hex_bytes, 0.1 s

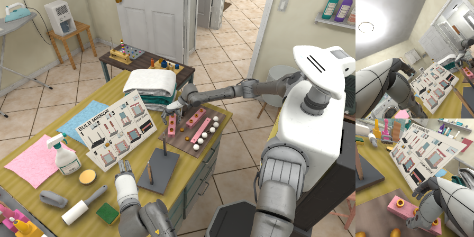R -42 1048 969, -1 98 -21, -100 0 4, 60, tips 12 13 134, 26 89 135, 6 89 135, -11 43 71. L -191 788 438, -23 77 60, 28 64 -71, 104, tips 9 10 133, 26 -112 135, 6 -113 135, -11 -43 71. Base. Camera 1120, 0 72 69, 100 1 0

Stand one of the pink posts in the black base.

7E680387C8008008008328008008008007F28008007F2800800800800800800800800800800000800800800800800800800800800800800800800800800
